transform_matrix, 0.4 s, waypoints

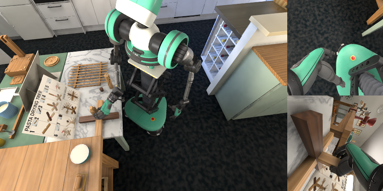R 490 -77 851, 64 -65 -42, 70 72 -5, 32, tips 15 22 124, 22 69 126, 4 69 125, -13 68 122, -27 67 109. L -1 282 519, -5 -69 -72, -48 -62 62, 96, tips 15 12 123, 21 -106 124, 4 -106 125, -13 -107 122, -28 -104 102. Base. Camera 577 451 1718, -40 -35 -85, -62 78 -3
right matrix: -0.328 0.698 0.637 0.490 0.262 0.715 -0.648 -0.077 -0.908 -0.046 -0.417 0.851; gripper: 0.032; thumb: 0.015 0.022 0.124; index: 0.022 0.069 0.126; middle: 0.004 0.069 0.125; ring: -0.013 0.068 0.122; little: -0.027 0.067 0.109
left matrix: 0.874 -0.483 -0.054 -0.001 -0.383 -0.616 -0.689 0.282 0.299 0.623 -0.723 0.519; gripper: 0.096; thumb: 0.015 0.012 0.123; index: 0.021 -0.106 0.124; middle: 0.004 -0.106 0.125; ring: -0.013 -0.107 0.122; little: -0.028 -0.104 0.102
base: 0.000 0.000 0.000

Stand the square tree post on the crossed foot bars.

right matrix: -0.330 0.698 0.636 0.491 0.260 0.715 -0.649 -0.077 -0.907 -0.048 -0.417 0.850; gripper: 0.042; thumb: 0.015 0.016 0.124; index: 0.022 0.076 0.126; middle: 0.004 0.076 0.125; ring: -0.013 0.076 0.122; little: -0.027 0.076 0.109
left matrix: 0.874 -0.483 -0.054 -0.001 -0.383 -0.616 -0.689 0.282 0.299 0.623 -0.723 0.520
